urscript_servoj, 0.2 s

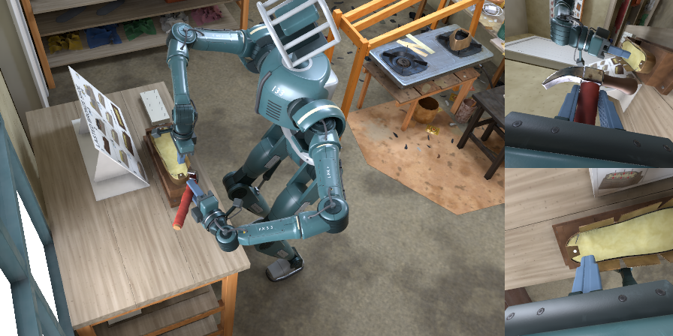R joints 108 6 -108 87 -75 74 78, 452 38 142, 9 0 -100, 0 -100 0, 0. L joints 85 72 -97 90 4 63 167, 483 244 251, 17 -99 -1, 0 1 -100, 30. Torso joints 352. Base. Camera 763 1140 1476, -30 -57 -77, -91 40 7
servoj([1.8900, 0.1002, -1.8886, 1.5262, -1.3161, 1.2973, 1.3536]) # right
rq_move(255) # right
servoj([1.4812, 1.2624, -1.6906, 1.5653, 0.0675, 1.1053, 2.9174]) # left
rq_move(184) # left
set_torso([0.352])
set_base([0.000, 0.000, 0.0000])

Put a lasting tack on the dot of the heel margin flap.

servoj([1.8803, 0.0906, -1.8882, 1.4915, -1.2967, 1.3093, 1.3692]) # right
rq_move(227) # right
servoj([1.4804, 1.2623, -1.6899, 1.5651, 0.0705, 1.1060, 2.9167]) # left
rq_move(254) # left
